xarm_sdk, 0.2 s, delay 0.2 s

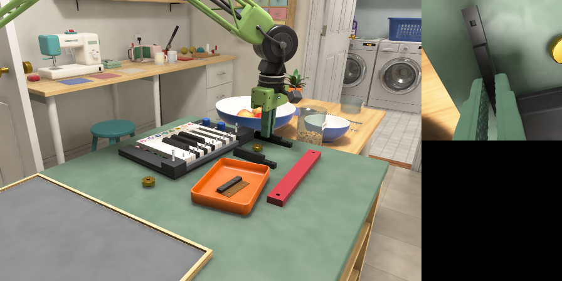R 1007 244 850, 0 0 -100, -58 -81 0, 10. Camera 910 -559 1158, -6 93 -37, 100 7 1
arm.set_servo_cartesian([1007.4, 244.3, 849.9, 179.9, -0.1, -35.6])
arm.set_gripper_position(81)

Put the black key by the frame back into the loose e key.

arm.set_servo_cartesian([995.8, 241.6, 887.5, 179.9, -0.1, -35.6])
arm.set_gripper_position(1)
